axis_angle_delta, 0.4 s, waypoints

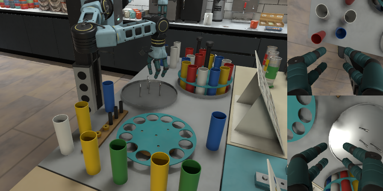R 371 -336 188, 0 0 -100, -57 82 0, 30, tips 19 -23 131, 19 23 131, -19 23 131, -19 -23 131. L 350 273 332, 0 0 -100, 0 -100 0, 34, tips 19 25 131, 19 -25 131, -19 -25 131, -19 25 131. Base. Camera 438 -1256 593, -12 86 -50, 99 14 0

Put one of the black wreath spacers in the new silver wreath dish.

right position: 0.1 0.1 0.0; gripper: 2.9; thumb: 0.0 0.0 0.0; index: 0.0 0.0 0.0; middle: 0.0 0.0 0.0; ring: 0.0 0.0 0.0
left position: 0.1 0.1 0.0; gripper: 3.4; thumb: 0.0 0.0 0.0; index: 0.0 0.0 0.0; middle: 0.0 0.0 0.0; ring: 0.0 0.0 0.0
base: -0.3 -0.1 -1.0
